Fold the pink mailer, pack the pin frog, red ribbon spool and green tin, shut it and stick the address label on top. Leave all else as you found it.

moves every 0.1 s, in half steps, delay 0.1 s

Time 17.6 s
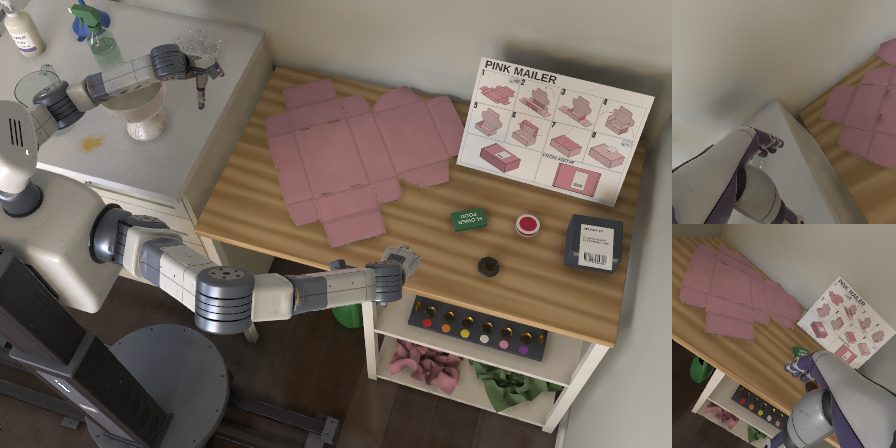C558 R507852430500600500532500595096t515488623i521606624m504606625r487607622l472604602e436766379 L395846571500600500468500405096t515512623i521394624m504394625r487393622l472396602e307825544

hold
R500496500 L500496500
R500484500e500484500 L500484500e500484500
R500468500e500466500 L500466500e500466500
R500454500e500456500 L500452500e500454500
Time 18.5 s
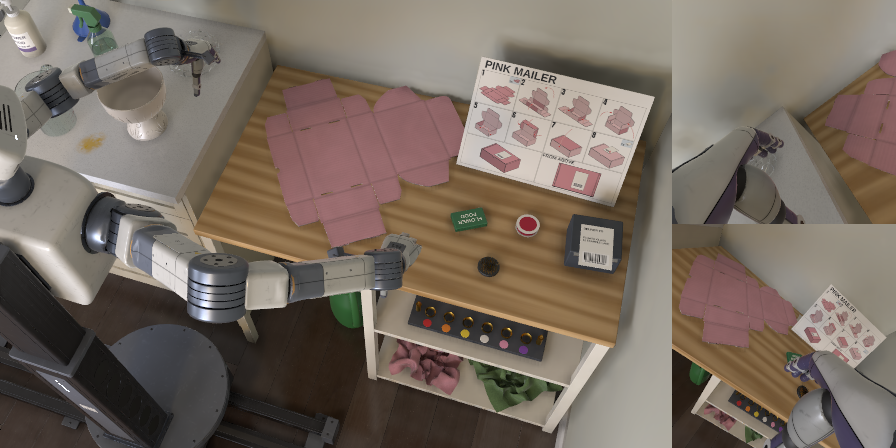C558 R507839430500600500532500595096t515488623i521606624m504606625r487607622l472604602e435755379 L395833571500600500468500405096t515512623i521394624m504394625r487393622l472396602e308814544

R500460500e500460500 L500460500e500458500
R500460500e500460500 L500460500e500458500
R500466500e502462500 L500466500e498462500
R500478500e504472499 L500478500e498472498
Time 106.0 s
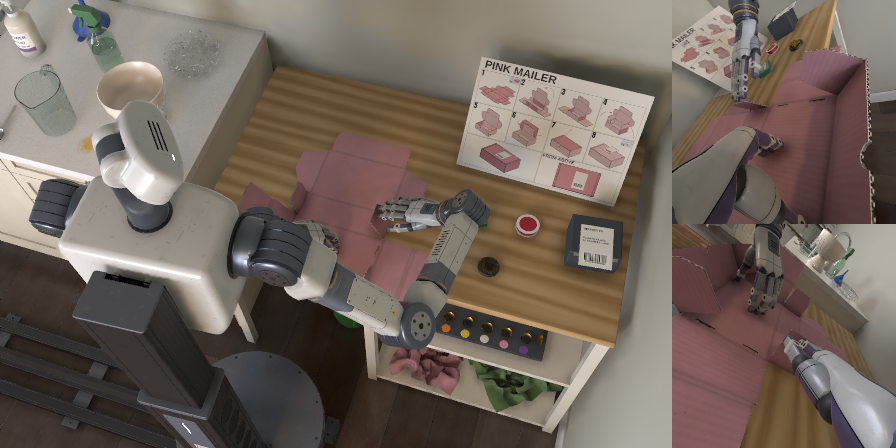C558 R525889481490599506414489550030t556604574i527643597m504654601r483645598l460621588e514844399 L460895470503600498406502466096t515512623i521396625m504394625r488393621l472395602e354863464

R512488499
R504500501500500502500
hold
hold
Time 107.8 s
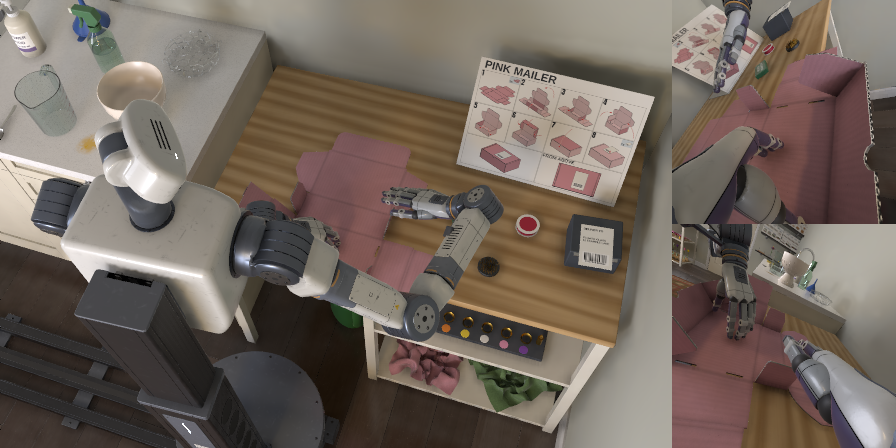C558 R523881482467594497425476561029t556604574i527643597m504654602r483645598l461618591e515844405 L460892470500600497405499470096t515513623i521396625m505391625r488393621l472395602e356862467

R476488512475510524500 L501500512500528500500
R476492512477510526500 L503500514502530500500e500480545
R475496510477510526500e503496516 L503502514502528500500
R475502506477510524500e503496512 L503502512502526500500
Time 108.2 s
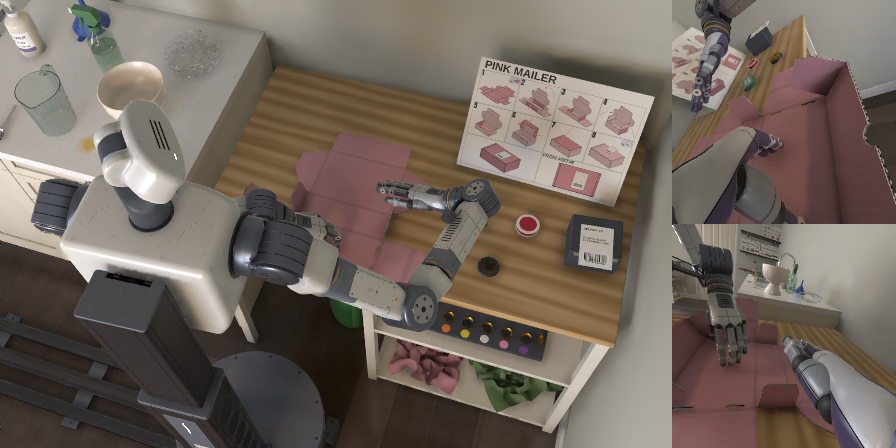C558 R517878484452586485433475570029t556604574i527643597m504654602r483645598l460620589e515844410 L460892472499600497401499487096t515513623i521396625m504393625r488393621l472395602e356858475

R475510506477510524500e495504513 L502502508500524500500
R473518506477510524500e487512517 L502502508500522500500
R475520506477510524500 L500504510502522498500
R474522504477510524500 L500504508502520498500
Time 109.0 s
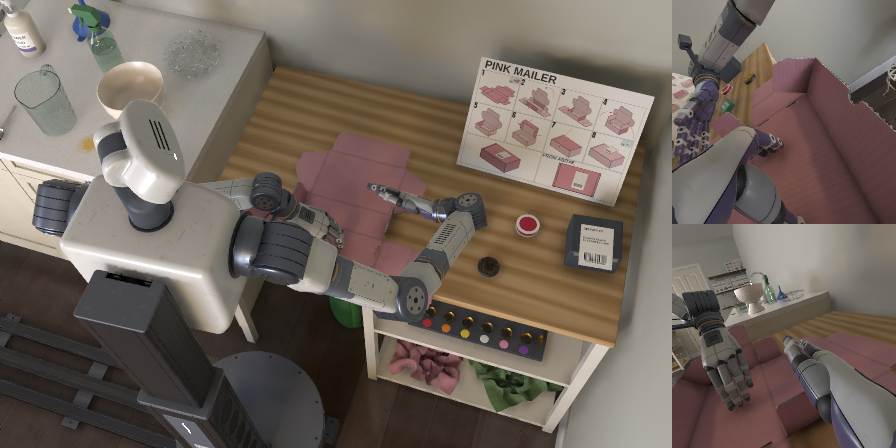C558 R504884486421553468454483587029t556604574i527643597m504654602r483645598l460621588e510848416 L461893477500600500403500523096t515513623i521396625m504393625r488393621l472395602e357852486

R490524494493504506500 L500530502
R496522491 L498536500
R499514494500500500500 L496536501501500504500
R502508500l500502497 Lm499497501
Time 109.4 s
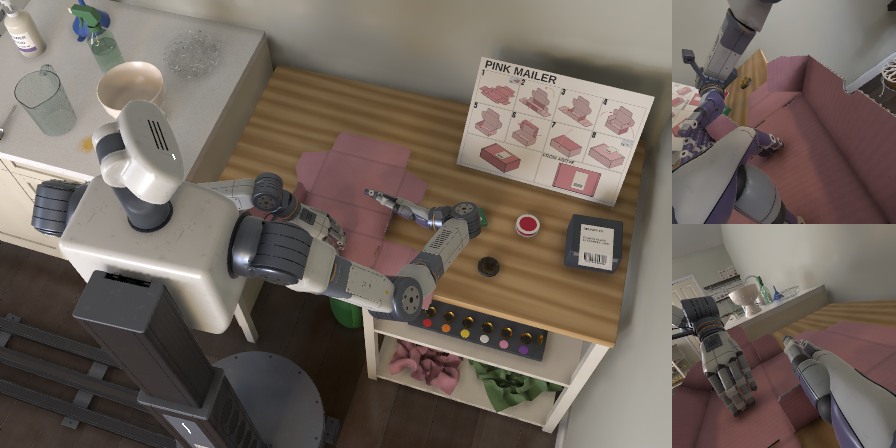C558 R501888484418546468457486589029t556604574i527643597m504654602r483645598l460621588e508849417 L461895477503600500404503528096t515513623i521396625m505396624r488393621l472395602e356852486

Lt500498501m499497502
Lm499496502
Lt500497501m499495502
Lt500496501m499494502
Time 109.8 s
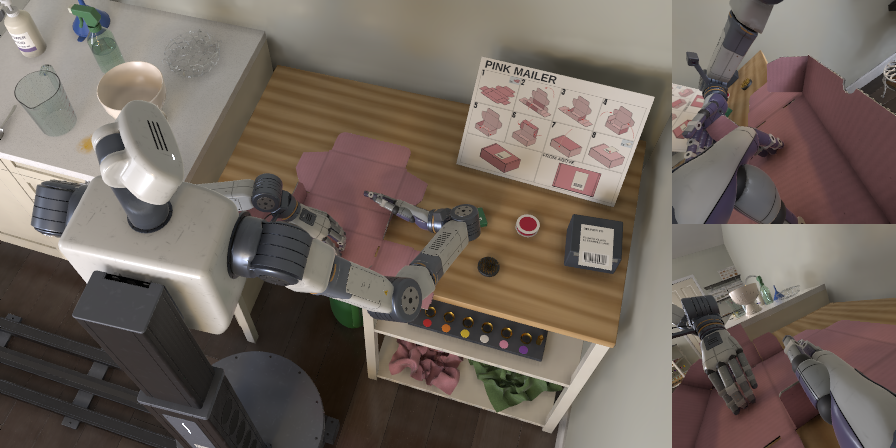C558 R501889484418546468457485589029t556604574i527643597m504654602r483645598l461620588e508849417 L462895477504600500404504528096t515514622i521396625m505397624r488393621l472395602e356852486

hold
R505500503 Lm499493501
Lt500496501m498493501
Lt500495502
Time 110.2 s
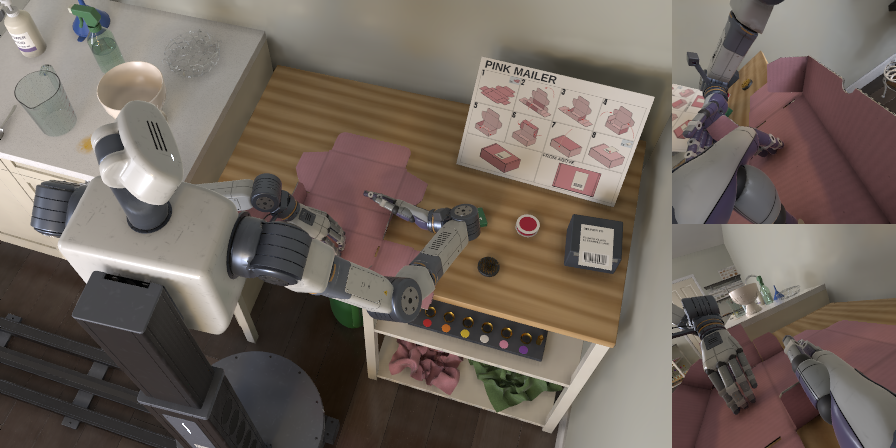C558 R501888484418547468457485589029t556604574i527643597m504654602r483645598l461620588e508849417 L462895477504600500404504528096t515514622i521396625m505396625r488393621l472395602e356852486

L496534501m498492501
hold
Lm498491500
R503502495504498499500 Lt500495501m498491500
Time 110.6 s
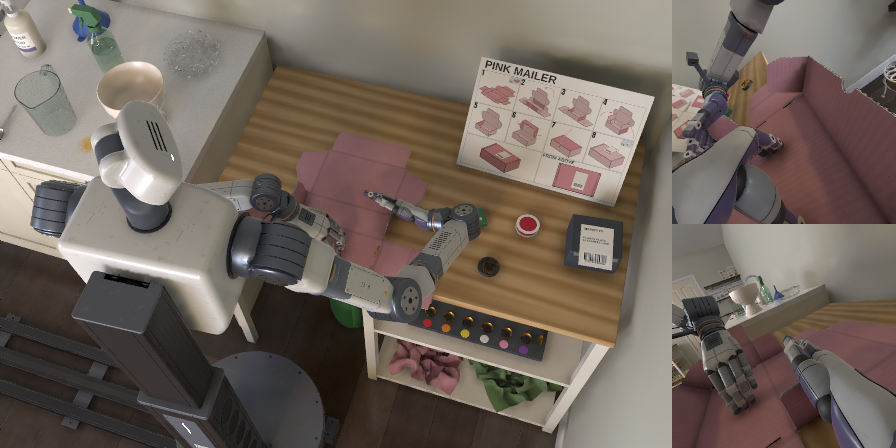C558 R501888484418547468457485589029t556604574i527643597m504654602r483645598l461620588e508849417 L461895477504600500404504528096t515513623i521396625m504396626r488393621l472395602e356852486

R498496480514496497500 Lm498490500
R495492470521494493500
R497492468529492492500 Lm498490500
R497496468531488493500l500502497 Lm498490500
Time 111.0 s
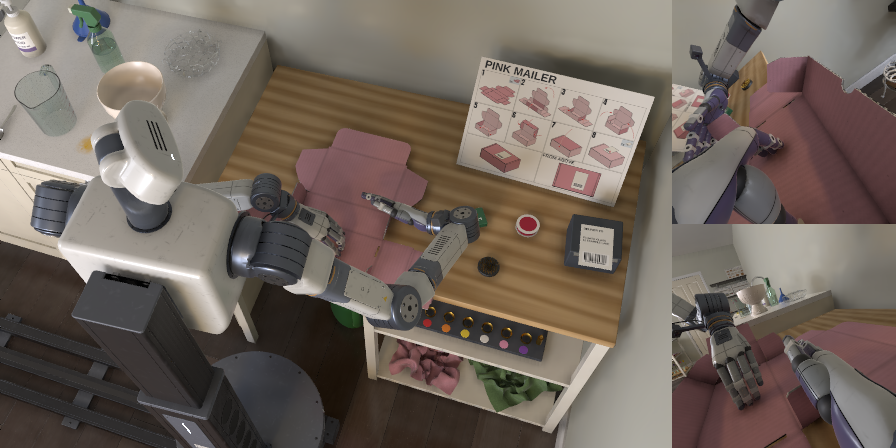C558 R500887481420552470454479586029t556604574i527643597m504654602r483645598l460621588e508850411 L461895477504600500404504528096t515513622i521396625m504395626r488393621l472395602e356852486

R497498466533486493500l500502497e500500463 Lm498489499
R498500466534486495500e508492461 Lt501494501
R496502462532484495500l501502497e510490461 Lm497497500
R494502456527484494500l501501497e507488459 Lt501493502m497499501
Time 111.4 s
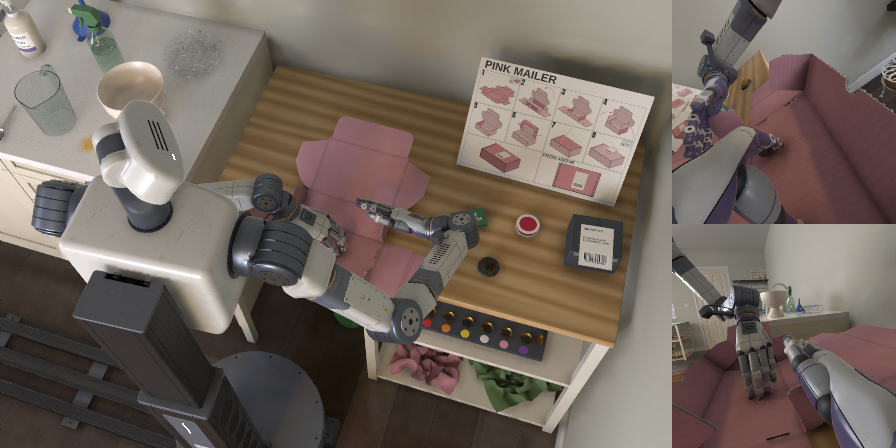C558 R499886474426563478445462574029t556604574i527643597m504654602r483645598l459622586e508850404 L462896477503600500404503528096t515513622i521396625m504387625r488393621l472395602e357852486

R493504448521484493500l502501497e512482452 Lt501495501m497501501
R491508443516484497500l502501497e511482450 Lm497503502
R489514441510486498500l501501497e504488454 Lm497504502
R488520445504490499500l500501497 Li500498499m498505502
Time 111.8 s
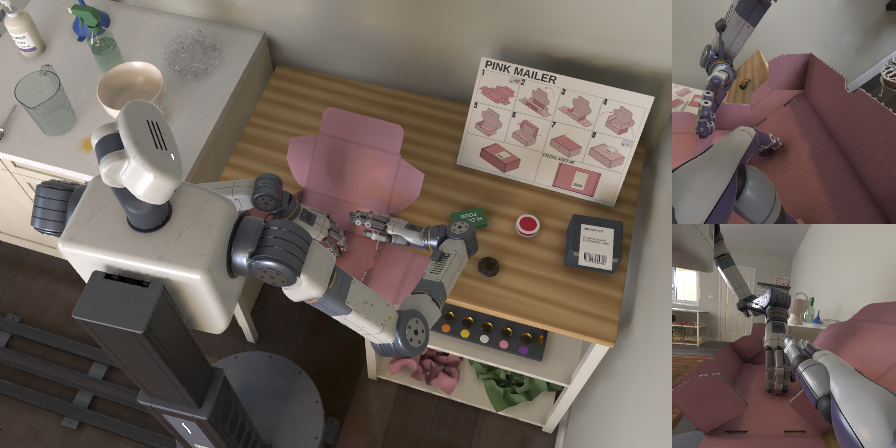C558 R498886464431570481435453559029t556604574i527643597m504654602r483645598l461623585e510846394 L461896477502600501404502529096t515512622i521395625m504387624r488393621l472395602e357852486

R488524454l500498499 Lm498507502
R490528465l499501496 Lm498508502
R496530482l498501496 Li500497499m498509503
R499526494l498501497 Lt501495501i500496499m498510503
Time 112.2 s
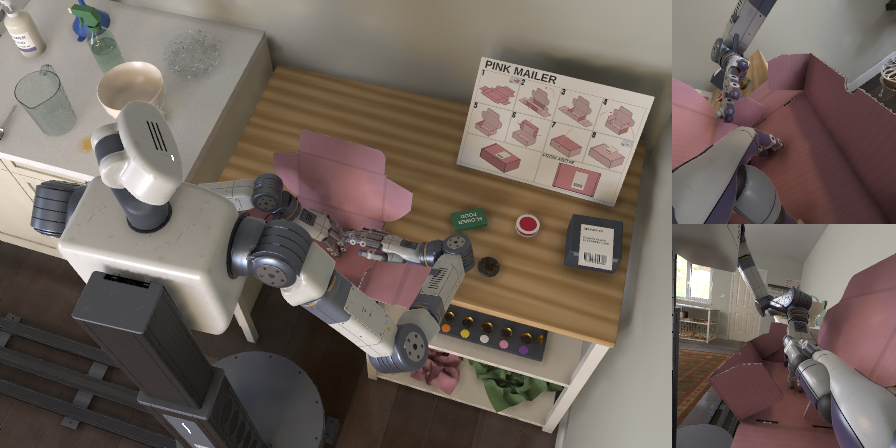C558 R495888455433572481432451555029t556604574i527643597m504654602r483645598l462624583e509845387 L461896477502600501404502529096t515513622i521396625m504387624r488393621l472395602e357852486

Lm498512503
R502516500l497498503 Lm499513503
Rl497497504 Li500501500m499514503
Rl496496506 Lm499515503
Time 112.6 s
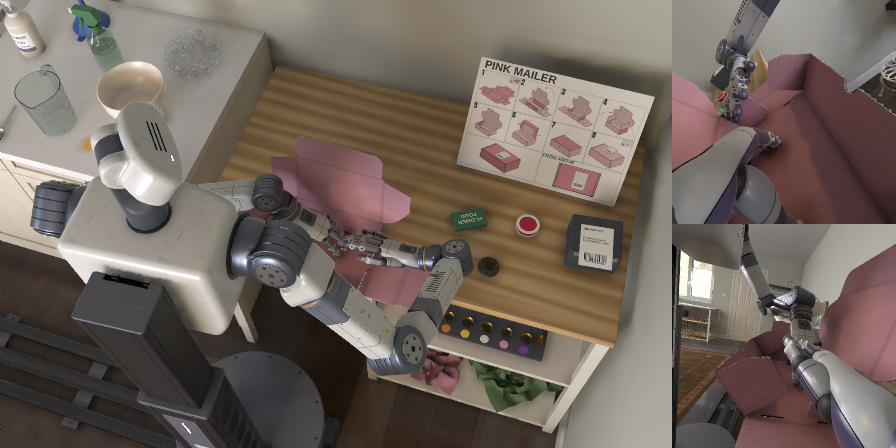C558 R495890454433572482432450554029t556604574i527643597m504654602r483645598l462627576e508846386 L462896477502600501404502529096t514513622i521393624m503387624r488393621l472395602e357852486

Rl496496507 Lt502495501m499516503
Rl496496507 Lm499517503
Rl496495507 Lm500518503
R502514502488500503500l495495506 Lm500519503
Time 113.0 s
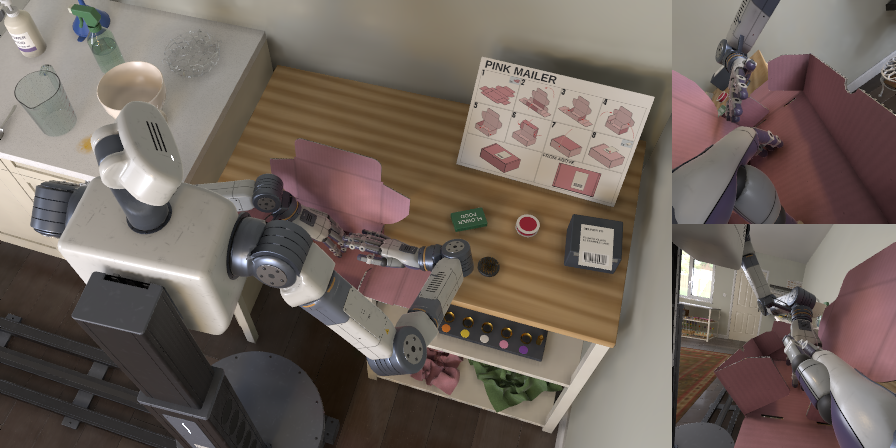C558 R495890454433573483432450553029t556604574i527643597m504654602r483645598l461627579e508846386 L462896477503600501404502529096t514514622i521394624m503388624r488393621l472395602e357852486

Rl495495506 Lm500520503
Lm500521503
Rl495495506 Lm500522503
Lm500523503
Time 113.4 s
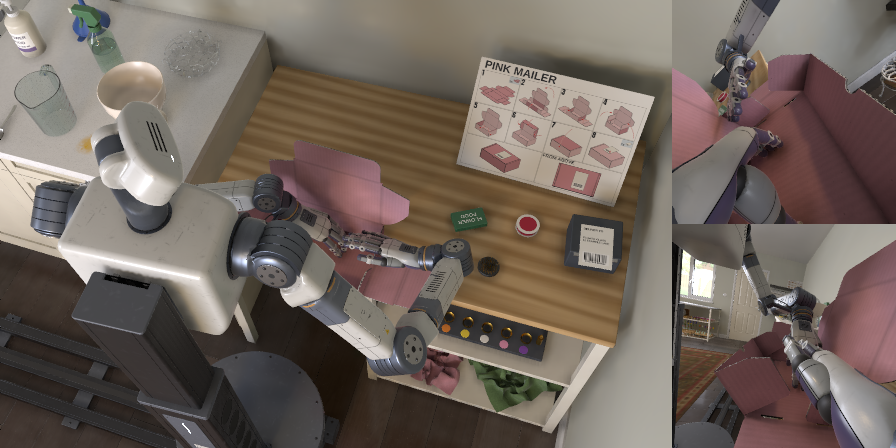C558 R495890454434573483431450553029t556604574i527643597m504654602r483645598l461625581e508845386 L462896477503600501404503529096t515514622i521394624m503389624r488393621l472395602e357852486

Rl495495506 Lm500524503
Rl495494507 Lm500524503
Rl495493508 Lm500525503
Rl495492507
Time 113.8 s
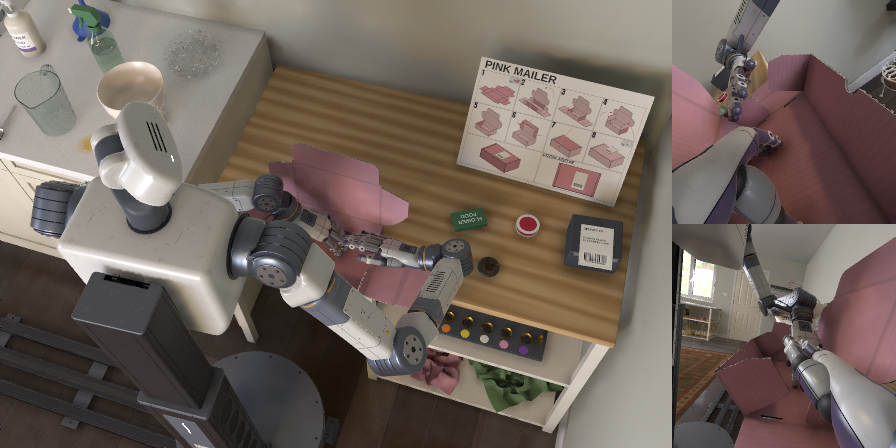C558 R495890454434573484431450552029t556604574i527643597m504654602r483645598l461625583e508845386 L462896477503600501404503529096t515514622i521394624m503390624r488393621l472395602e357852486

Rl495491508 Lm501525503
Lt503494502
Rl494496503 Lm501525502
Rl494497502 Lm501524502
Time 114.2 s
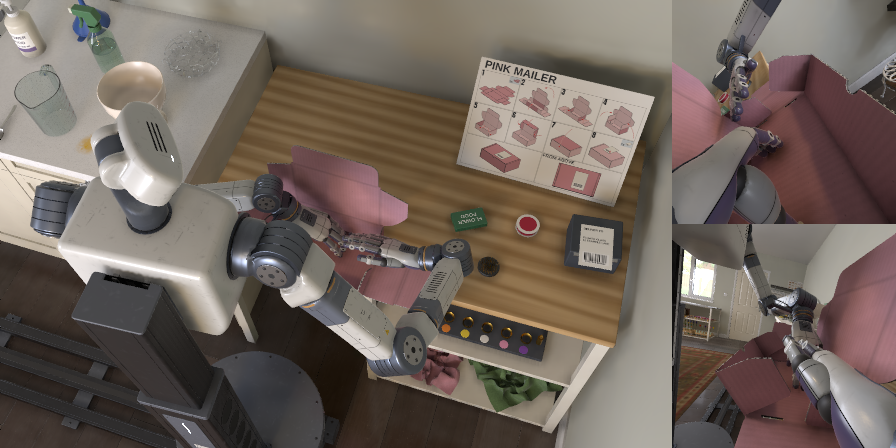C558 R495890454434573484431450552029t556604574i527643597m504654602r483645598l461620588e508845386 L462895477504600501404503529096t515514622i521394624m503393625r488393621l472395602e357852486

Lt502493501
Rl494498502
Rl494497502
Rl493498501 Lt502493502
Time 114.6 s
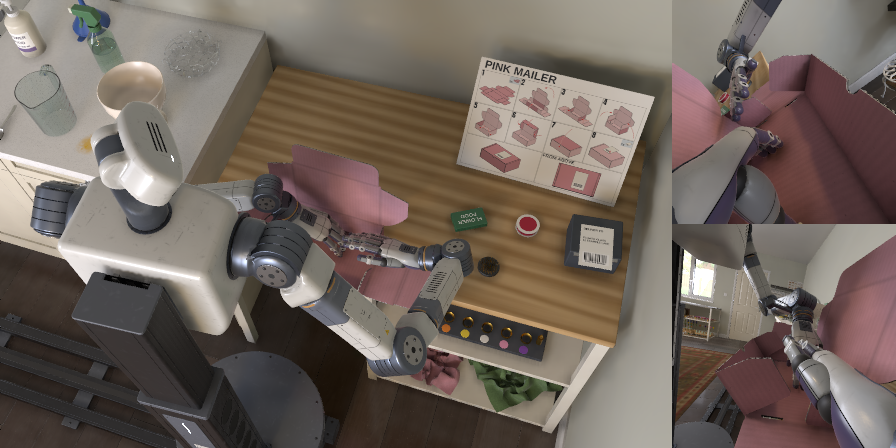C558 R495890454434573484431450552029t556604574i527643597m504654602r483645598l460622586e508845386 L462895477504600501404503528096t515514622i521394624m504394625r488393621l472395602e357852486

Lm501522503
hold
hold
hold
Rl495496503 Lm500520502
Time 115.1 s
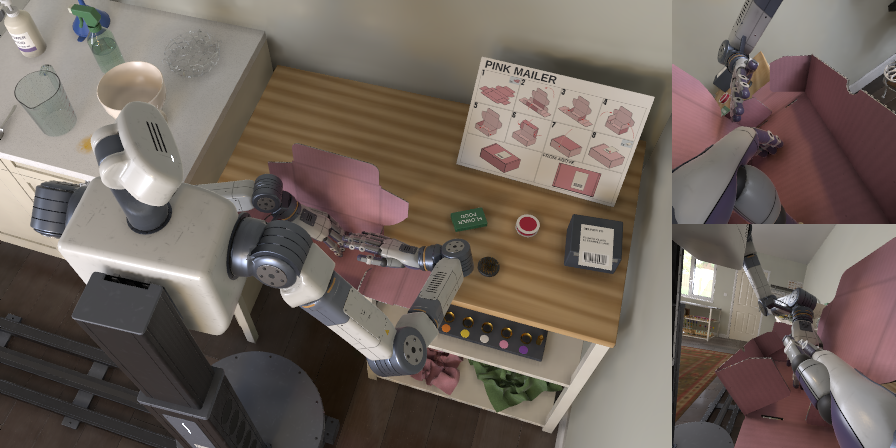C558 R495890454434573484431450552029t556604574i527643597m504654602r483645598l459623584e508845386 L462895477504600501404504528096t515514622i521394624m504396626r488393621l472395602e357852486

hold
Rl496496504 Lm500519502
Lt501494501
Lm501518502
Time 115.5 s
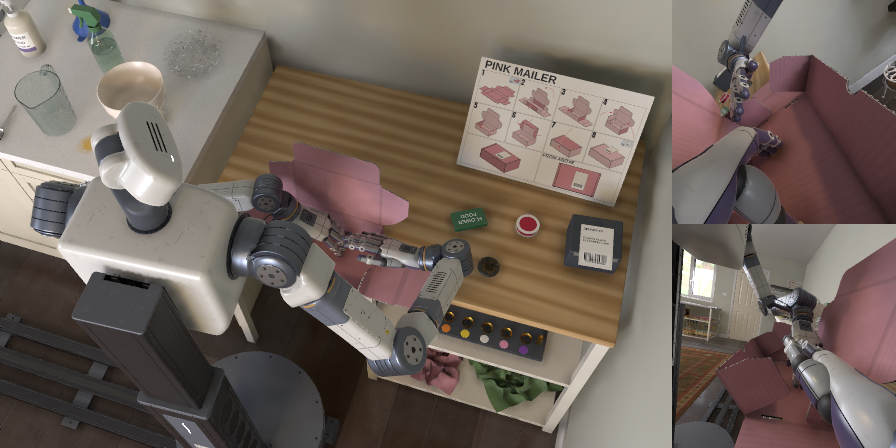C558 R495890454434573483431450552029t556604574i527643597m504654602r483645598l459623584e508845386 L462895477504600501404504528096t515514622i521394624m504395626r488393621l472395602e357852486

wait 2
Rl497496505 Lm501518502
hold
Lm500517502
hold
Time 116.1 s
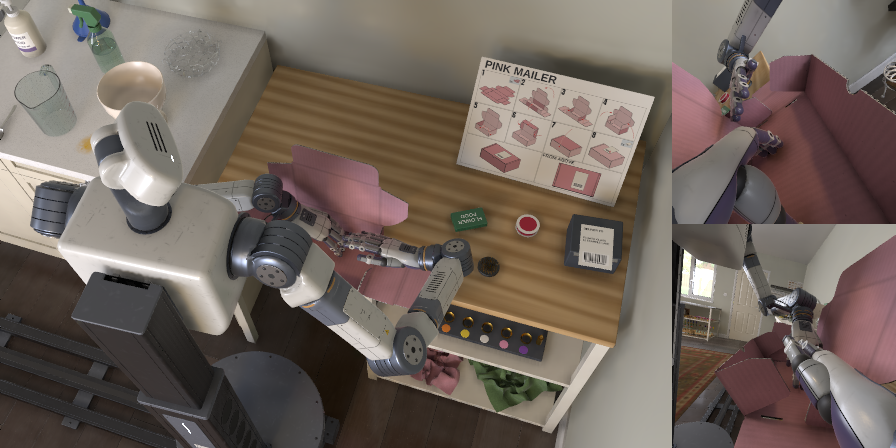C558 R495890454434573484431450552029t556604574i527643597m504654602r483645598l460624584e508845386 L462895477504600501404504528096t515513622i521394624m504395626r488393621l472395602e357852486

Lt500494501
Rl495495504 Lm501516502
Rl494495504
Lm501516502
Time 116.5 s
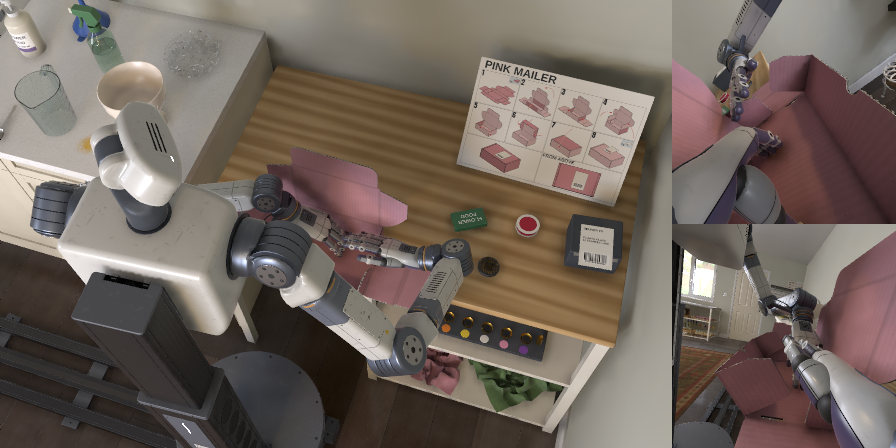C558 R495890454434573484431449552029t556604574i527643597m504654602r483645598l461623585e508845386 L462895477504600501404504528096t515513622i521394624m504395626r488393621l472395602e357852486

hold
R503520503 Lm501516502
hold
Rl492498500
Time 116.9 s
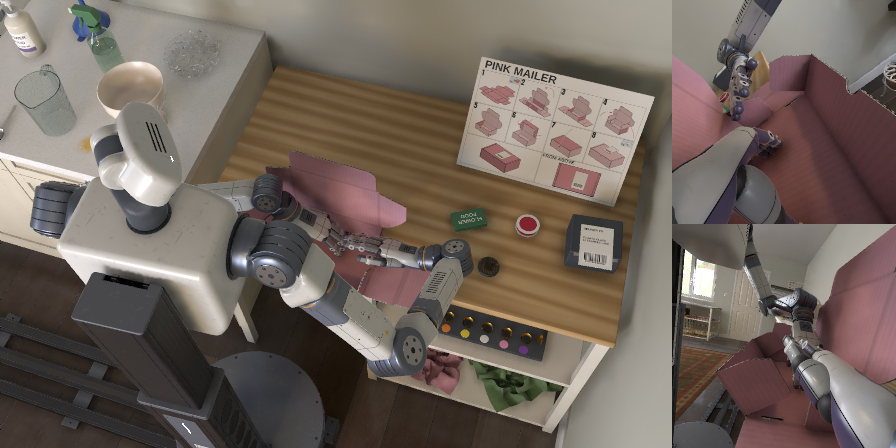C558 R495890453434573484431449552029t556604574i527643597m504654602r483645598l462621588e508845385 L462895477504600501404503528096t515513622i521394624m504394625r488393621l472395602e357852486

Rl492498500 L491524504t500480504i500515502m500515501r500510500l500507504
Rl492498499 L488496503497500507500t500479503i500517502m500513500r500513500l500509505
Rl492498499 L487464497496504501500i500515501r500512500
Rl492498498 L494432481493508489500t501489500i500511500m500511500r500512500l501510504
Rl491499497 L496420464491512479500t500493500i500511500m500512500r500512500l501511503
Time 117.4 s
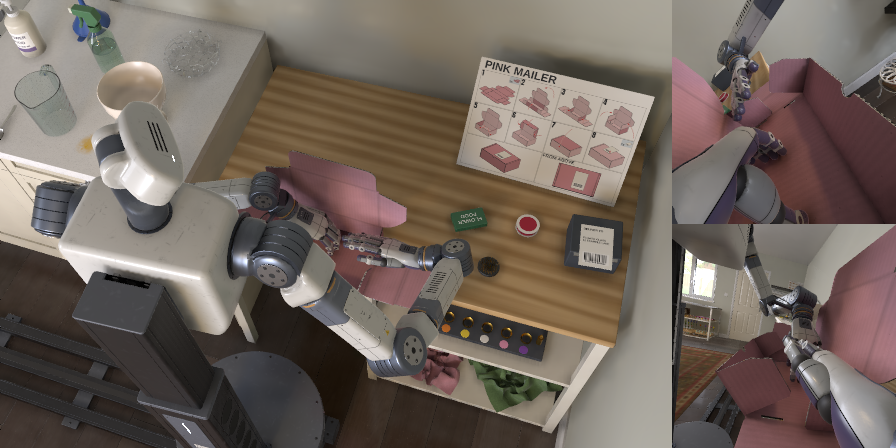C558 R495890454434573484431449552029t556604574i527643597m504654602r483645598l462622587e508845385 L460892476503600499404503529070t515494625i521411626m504407625r488405621l472404606e355851487

Rl492500497 L495426448490514475500t500493500i500505500m500512500r500512500l501511502
Rl495498499 L491446432490514475500t500494500i500504500m500505500r500505500l500505500
Rl496497501 L488470417489514480500t500499500i500503500m500504500r500505500l500503500
L487490405490512484500t500498500m500503500l500503500
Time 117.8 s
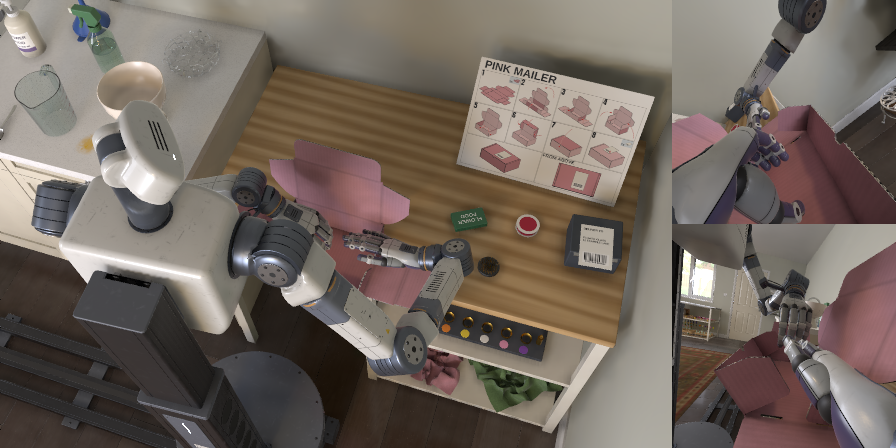C558 R495890454434573483431450553029t556604574i527643597m504654602r483645598l457625580e508845386 L459877467518598494409519537052t515487625i521420626m504419626r488418622l473416610e349852486

Rl497497504 L486500401490512484500t500492499i500506499m500504499l500503500
L484510401493510485500t500499500i501500500m500501500l500501500
Rl498496506 L487526405493504487500t500501500i500499500l500501500
L491548414494496491500
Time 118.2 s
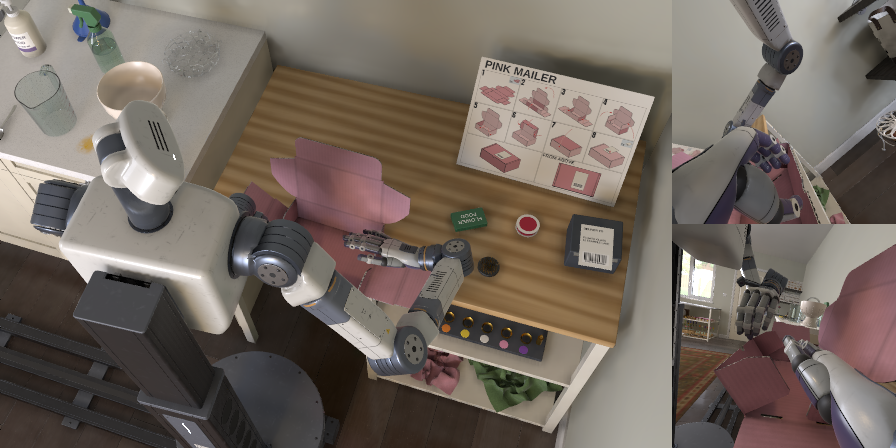C558 R495890454434573483432450553029t556604574i527643597m504654602r483645598l457625580e508845386 L456875443531594485417534543042t515481624i521425625m504423625r488422622l473419609e344858477

Rl498496506 L498570435498488500500i500499500
Rl498496506 L502586452502482510500
L507596468505480515500
L512588481508480517500
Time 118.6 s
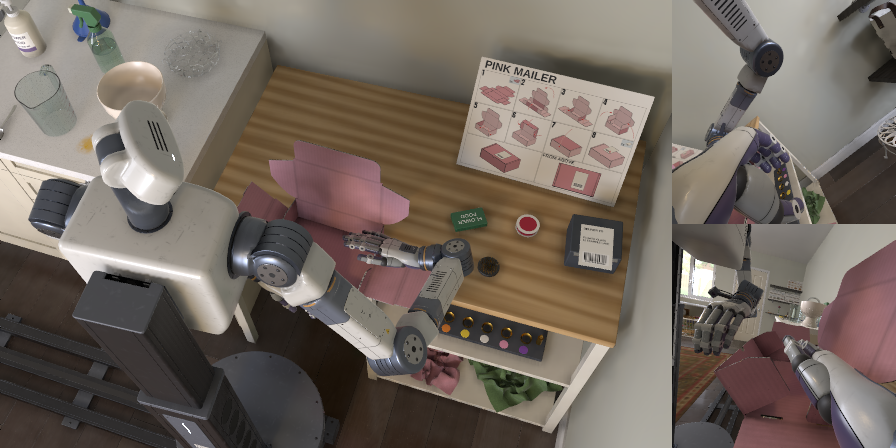C558 R495890454434573483431450553029t556604574i527643597m504654602r483645598l459624582e508845386 L454888428533593486414536536047t515484625i521422625m504422626r488422622l473420609e339864459

Rl497495505 L514558499507484515500
Rl497495505 L515520513505490511500
Rl496495506 L517484529
Rl496497504 L519460539
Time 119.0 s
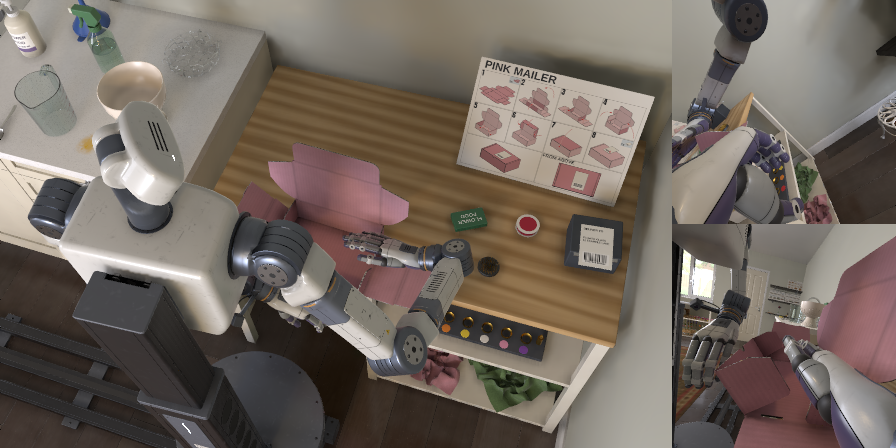C558 R495890454434573483431450553029t556604574i527643597m504654602r483645598l460623584e508845386 L456901426524597493407525528047t515484625i521422625m504422626r488422622l473420609e342866449

Rl496495505 L517450541
R500518502488500503500l495494506 L517454541
R502520502492500502500 L519462539
R503522503496502499500 L516470535l499499500
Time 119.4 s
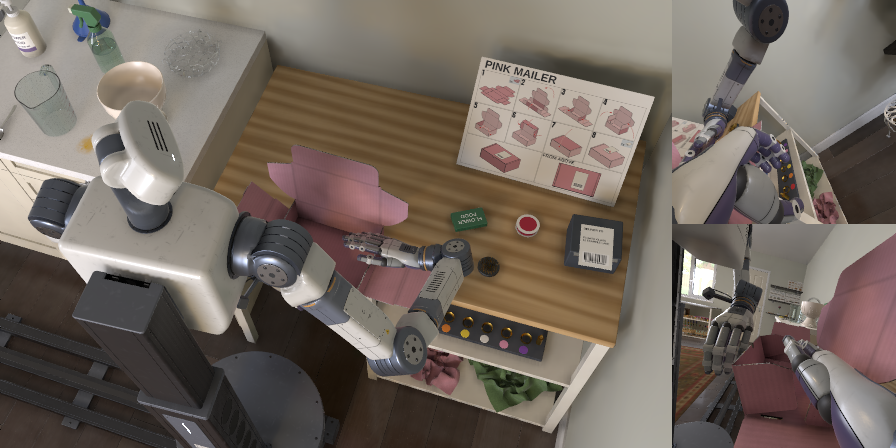C558 R495890454434573484431450552029t556604574i527643597m504654602r483645598l461623585e508845386 L459893433523597494407524527047t515484625i521422625m504422626r488422622l473420609e347865454

R501526506500502498500 L513480530
R502530508505500497500 L511488522
R505536511513500493500l495496504
R505540513521502491500 Ll498499499
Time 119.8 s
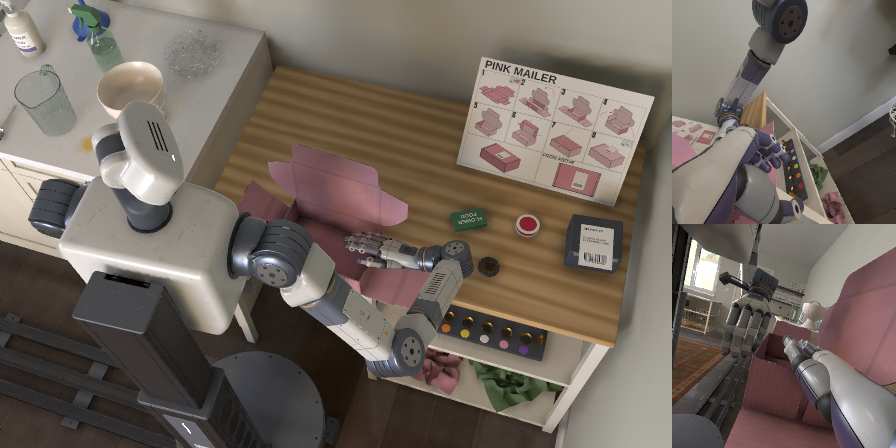C558 R495892455436576490430447548029t556604574i527643597m504654602r483645598l461622586e507846385 L462887440523597494407524527047t515484625i521422625m504422626r488422622l473420609e350864459

R505542513523502491500l495496503 L503502503
R503540512517500492500l495495504
R502532510l495496503 Ll498499500
R501524506492502500500t502499501l497496504
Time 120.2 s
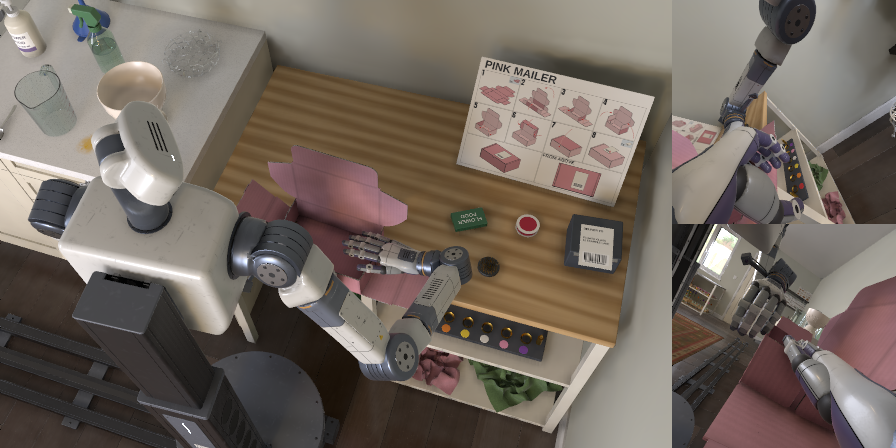C558 R497897458443582511425443533029t555604573i527643597m504654602r483645598l459623585e504848384 L462886440523597494407524527047t515484625i521422625m504422626r488422622l472420609e350864459

Rt502498502l497495505 Ll500500501
Rt502498503l498495506
R500522500488500503500t501498503 Ll501501500
Rt501498503l499494506
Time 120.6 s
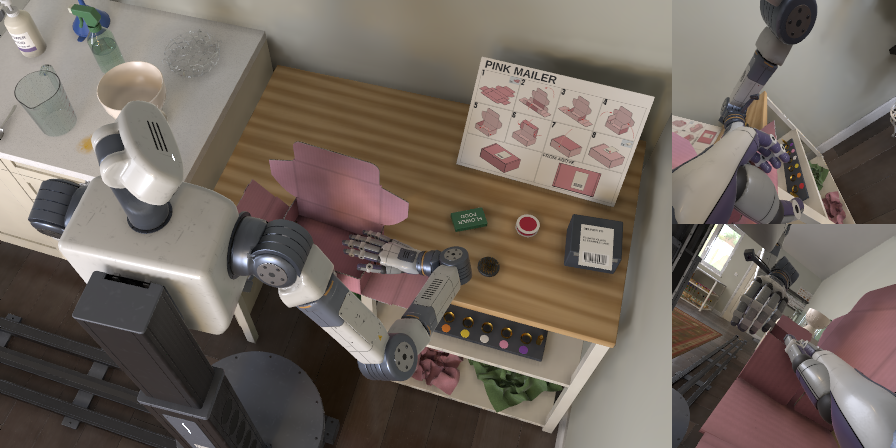C558 R497897459444582513424444533028t555605572i527643597m504654602r483645598l458623584e503848384 L462886440523597494407524527047t515484625i521422625m504422626r488422622l471419609e350864459

Rt500499503 L505502505
Rl499494506 L507504505
Rt500498503l499494506
Rt501498503
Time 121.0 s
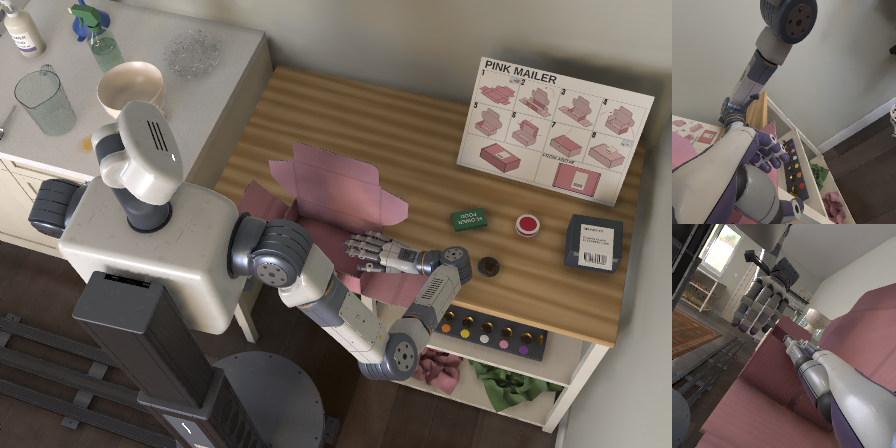C558 R497897459444582513424443533029t555604574i527643597m504654602r483645598l459622586e504848384 L462886441523597494407524527047t515484625i521422625m504422626r488422622l472420609e351864460

Rt501498503
Lt500501500i500499500m500499500r500499500l500499500
L484500502t500506500i500494500m500494500r500494500l500494500
Rt502497503l499496505 L452498496
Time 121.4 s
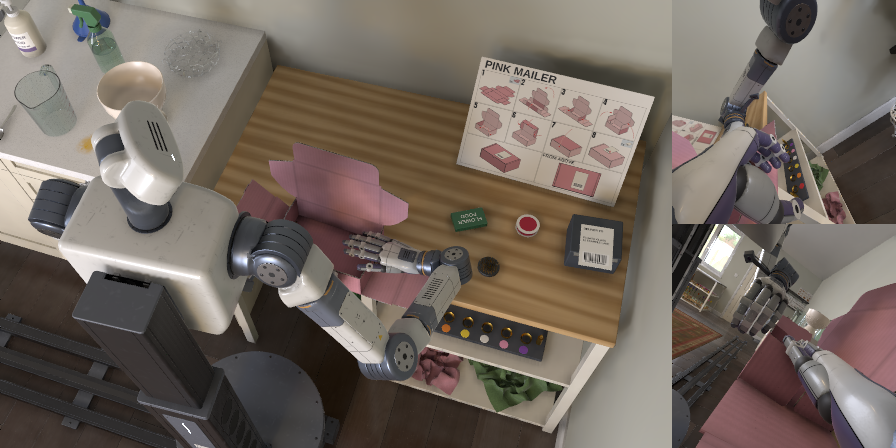C558 R497897459444582512425443533029t555604574i527643597m504654602r483645598l460621587e504848384 L463887441523597494407524527047t515484625i521422625m504422626r488421622l472420609e351864459

L424498507498504498500
Rt502498503l499496504 L412498528497508495500i500499500r500499500
Rl498497503 L408498547496512493500
L407500553496512493500e390454551
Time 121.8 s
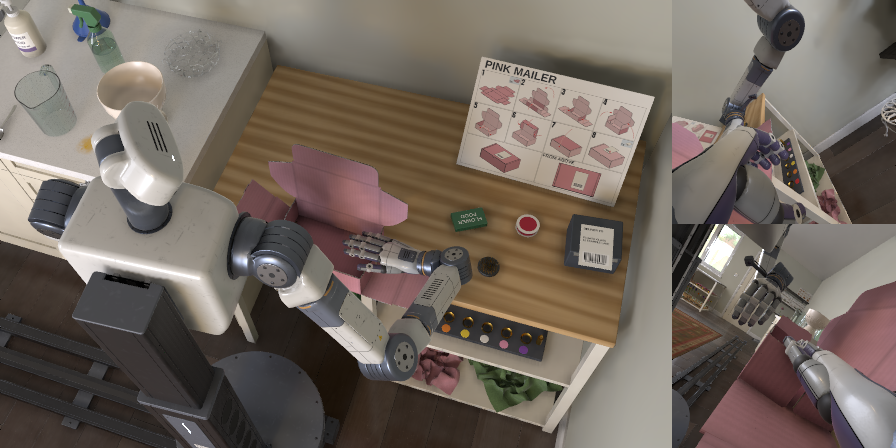C558 R497897459444582513425443533029t555604575i527643597m504654602r483645598l461622586e504848384 L450886441524597493408525529058t515489625i521417625m504416626r488416622l472414609e335862462

Rt502498502 L407500553496512493500e392444547
L407498551496510493500
Rt501498502 L405498554496504493500
Rt501498502l497496504 L405500552494500493500
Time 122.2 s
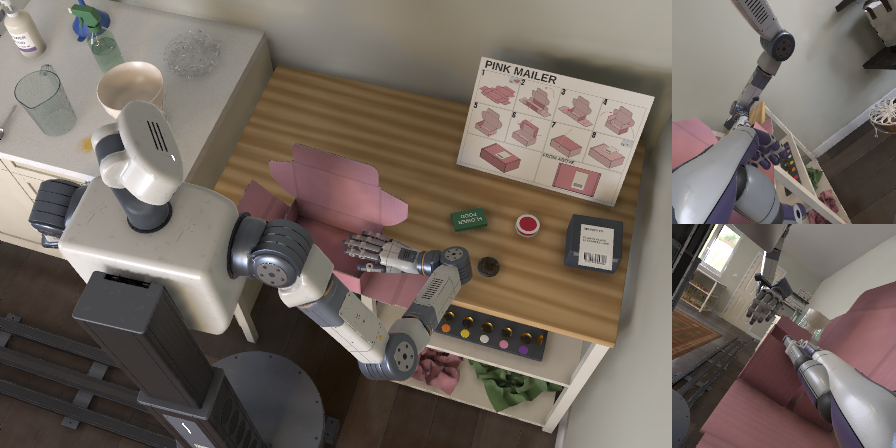C558 R497897459444582512425443533029t556604574i527643597m504654602r483645598l461623585e504848384 L427885453531594488413533537058t515490625i521417625m504416626r488416622l472414609e311850473

L404500548494496491500
L406500548496492491500
Rt501498503l496496504 L416502547496486491500
L433504548495482489500
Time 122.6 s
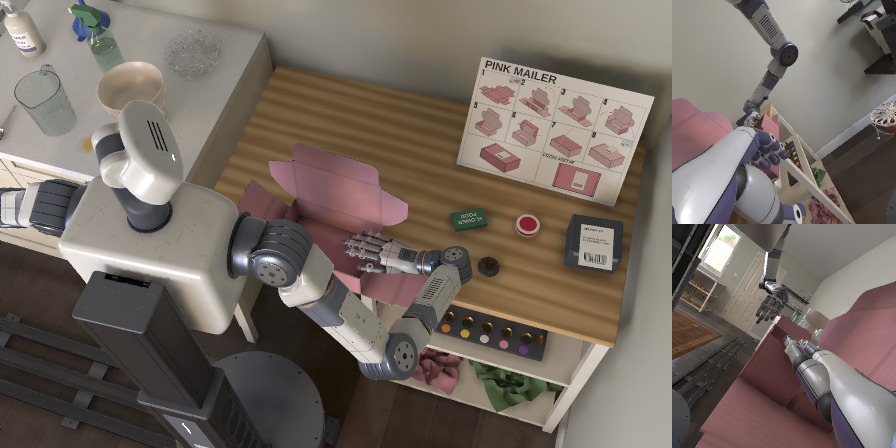C558 R497897459444582512425443533029t555604574i527643597m504654602r483645598l461623585e504848384 L408884462537592486415539534058t515490625i521417625m504416626r488416622l472414609e289831475

L454506553495478487500
Rt502498502 L474510557495474487500
L490512557497470484500
Rt503498502 L501512559496468482500
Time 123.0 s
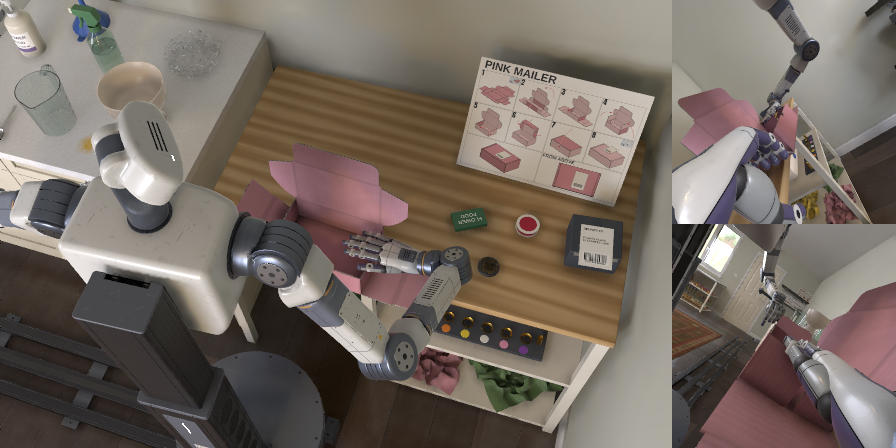C558 R497897459444582512425443533029t555604574i527643597m504654602r483645598l460623585e504848384 L395885474548587491415549518058t515490625i521417625m504416626r488416622l472414609e280823467

L506510544497476486500
L505506521
hold
Rt502497503
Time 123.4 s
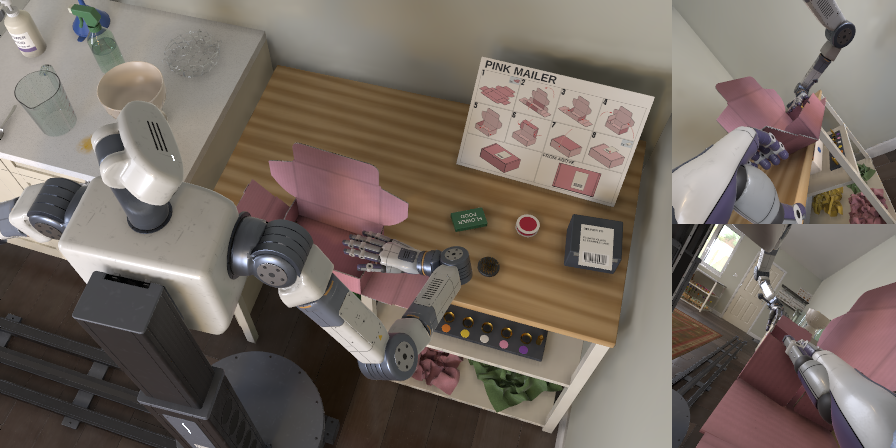C558 R497897459444582512425443533029t556604574i527643597m504654602r483645598l460623585e504848384 L395886483557582498418557503058t515490625i521417625m504416626r488416622l472414609e280827459

hold
hold
L502500502
Rt501498502 L502498502
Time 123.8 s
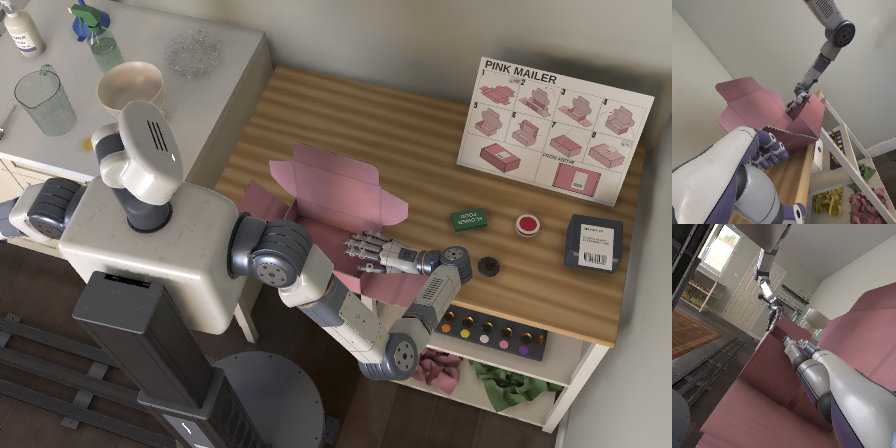C558 R497897459444582512425443533029t555604574i527643597m504654602r483645598l460623585e504848384 L395886483557582498418557503058t515490625i521417625m504416626r488416622l472414609e280827459

hold
hold
L509498502t500499500i500501500m500501500r500501500l500502500
Rt503498502 L540476503500512498500t500496500i500502500r500502500
